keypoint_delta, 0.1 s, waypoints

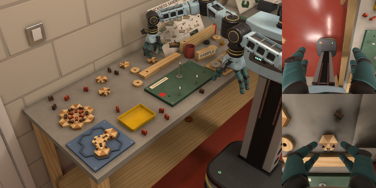R 42 938 1601, 0 100 -1, 70 0 71, 56, tips 19 -36 131, 19 36 131, -19 36 131, -19 -36 131. L 345 756 1035, 0 100 0, -70 0 72, 112, tips 19 66 131, 19 -66 131, -19 -66 131, -19 66 131. Base. Camera 1001, -2 61 79, 100 3 0

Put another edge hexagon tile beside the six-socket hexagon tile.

R499510502500500505494500498t500499500i500501500m500501500r500499500 L500500500 B499500500
